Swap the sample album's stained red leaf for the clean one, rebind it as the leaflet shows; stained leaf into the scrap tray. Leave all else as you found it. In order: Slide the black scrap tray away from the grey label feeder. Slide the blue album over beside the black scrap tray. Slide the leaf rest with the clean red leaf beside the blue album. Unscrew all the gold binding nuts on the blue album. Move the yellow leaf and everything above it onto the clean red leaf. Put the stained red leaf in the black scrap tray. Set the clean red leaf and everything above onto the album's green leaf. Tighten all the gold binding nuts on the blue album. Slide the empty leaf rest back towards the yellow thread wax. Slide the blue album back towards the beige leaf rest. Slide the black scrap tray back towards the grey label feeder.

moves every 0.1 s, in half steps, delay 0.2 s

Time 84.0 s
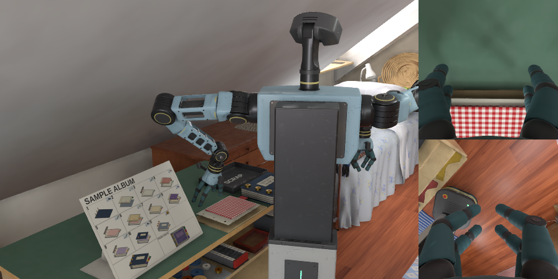C517 R658675721500600500598500519020t519482631i519518631m481518631r481482631e695585664 L494699707476595520563500577112t519566631i519434631m481434631r481566631e460594667

L501478497
hold
L500496500
hold
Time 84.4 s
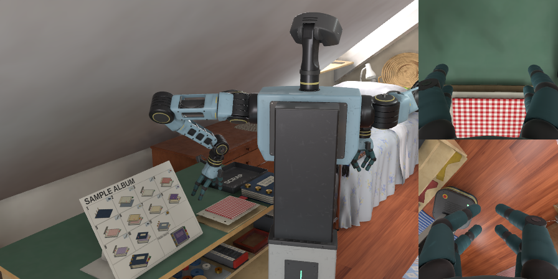C517 R658675721500600500598500519020t519482631i519518631m481518631r481482631e696585663 L494691707476595520563500577112t519566631i519434631m481434631r481566631e458592662

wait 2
R487494502 L509488503499504498500t500488500i500512500m500512500r500488500
R468486507 L522476511497508495500
R438474516 L541456525493516493500t500489500i500511500m500512500r500489500
R410464525e453484552 L556438537490522490500t500489499i500510499m500511499r500490499
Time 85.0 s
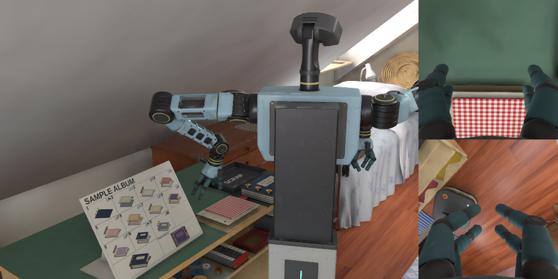C517 R658675721500600500598500519020t519482631i519518631m481518631r481482631e695585664 L495691707476595520564500577112t519564631i519436632m481436631r481564632e458592662

R390456531e438480562 L569424545487526487500t500489500i500511500m500511500r500490500
R380450533e429478563 L577416549485530486500t500489500i500511500m500512500r500489500
R376450534 L583414550485532486500t500488500i500511500m500512500r500489500
R374448535 L584412552484532487500t500488500i500511500m500512500r500489500
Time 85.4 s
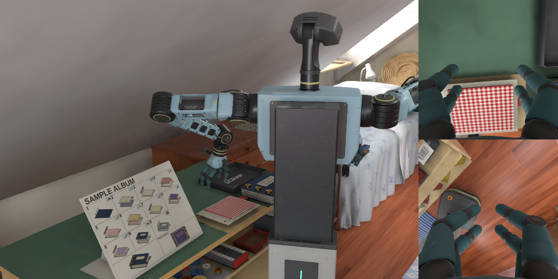C517 R645670725500600500598500519020t519482631i519518631m481518631r481482631e689583671 L503682713483597517571501570081t519548631i519450631m481451631r481550631e459591664

R374448535 L585410551484532487500t500488500i500511500m500512500r500489500
R373448534 L585410551482532488500t500488500i500511500m500512500r500489500
R373448534 L585410551482532488500t500490500i500512500m500512500r500488500
R373448534 L585410551482532491500t500495500i500511500m500505500r500489500
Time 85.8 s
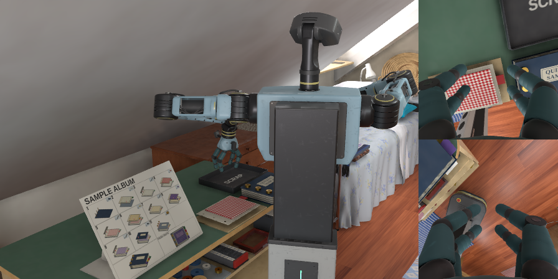C517 R624661731500600500598500519020t519482631i519518631m481518631r481482631e675580681 L517667722493599510583501556054t519533631i519463631m481464631r481538632e461593673

R374448535 L587410552482532491500t500497500i500506500m500505500r500494500e555490595
R376448534 L585412551480532492500i500502499r500498499
R379450532 L583414550481530494500t500492498i500510497m500511497r500490497
R387452529 L578420546484528494500t500499500i500502500m500501500r500498500
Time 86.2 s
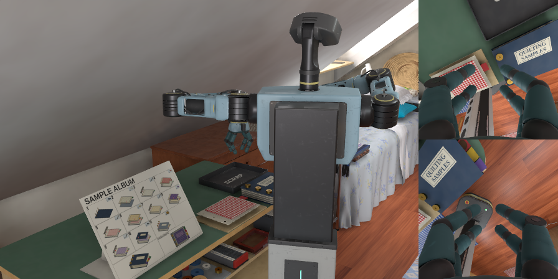C517 R602653738500600500598500519020t519482631i519518631m481518631r481482631e658579688 L531652731499600500592501539034t519524631i519474632m481474631r481526632e468594687

R408462524 L564434536487524495500m500500501
R434472516 L547452523491518497500m500497501r500502501
R463484506 L528472512
R486492500503502501500 L515486504499504498500
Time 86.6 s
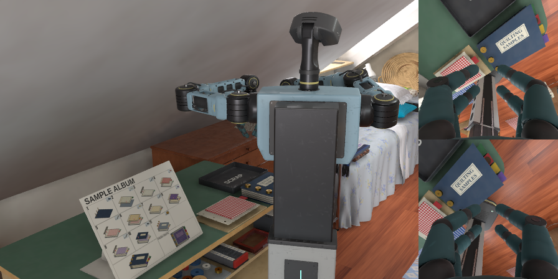C517 R583645744500600499598500519020t519482631i519518631m481518631r481482631e638580690 L544639739502599489597501523027t519521631i519478631m481478631r481522631e480591701

hold
hold
hold
hold
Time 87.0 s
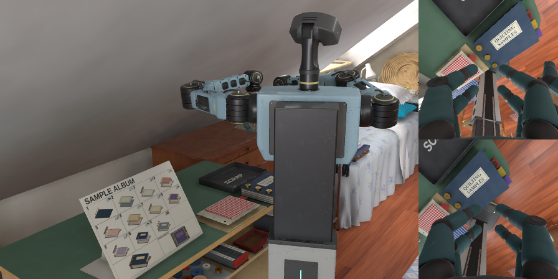C517 R578643745500600500598500519020t519482631i519518631m481518631r481482631e632581690 L547636741502599486598500519029t519523631i519477631m481477631r481523631e484590704

hold
hold
R505498497
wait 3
B500499501
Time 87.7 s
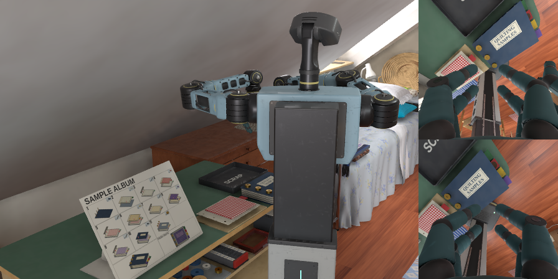C517 R578643745500600500598500519020t519482631i519518631m481518631r481482631e632581690 L547636741503599486598500519029t519523631i519477631m481477631r481523631e483590704

B502495506
B505487517
B508478530
B511469542
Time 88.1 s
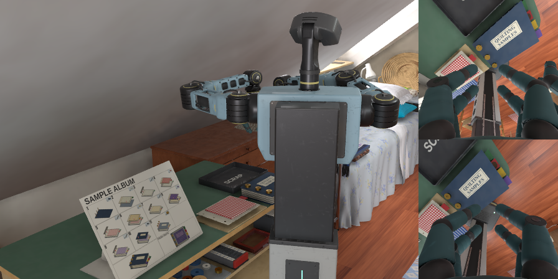C517 R578643745500600500598500519020t519482631i519518631m481518631r481482631e633581690 L547636740503599486598500520029t519523631i519477631m481477631r481523631e484590703

B515461552
B518454561
B520449568
B522446573
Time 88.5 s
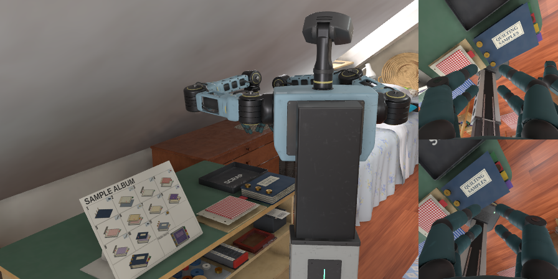C517 R576643746500600500594500533020t519482631i519518631m481518631r481482631e638581698 L546636737505599487594500534029t519523631i519477631m481477631r481523631e488590694

R501500497 B523444576
B523444576
B523445575
L502498498 B522447572
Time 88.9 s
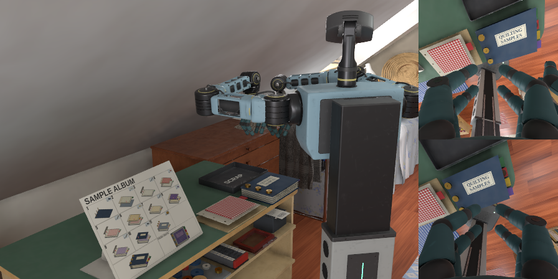C517 R574643747500600500586500551020t519482631i519518631m481518631r481482631e643581713 L546636732507599488586500551029t519523631i519477631m481477631r481523631e499590677

B519451566
B517457558
B514463549
B511471539
